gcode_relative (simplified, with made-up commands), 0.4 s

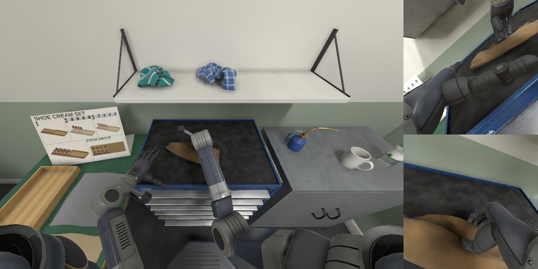R 572 19 979, 9 26 -96, 90 -44 -3, 38, tips 15 20 124, 21 73 125, 4 73 125, -12 74 121, -28 76 109. L 427 231 977, 38 -8 -92, -90 19 -39, 96, tips 122 -1 32, 26 -143 97, 4 -153 102, -18 -145 97, -40 -123 85. Base. Head 0 46. Camera 113 1 1549, 70 0 -72, 0 -100 0

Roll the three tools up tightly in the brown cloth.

T1 G91 G1 X4.3 Y-1.8 Z10.5 A0.0 B0.0 C0.0 S40.2
T1 M100 (thumb) 0.0 -0.8 0.9
T2 G91 G1 X0.3 Y0.1 Z-0.2
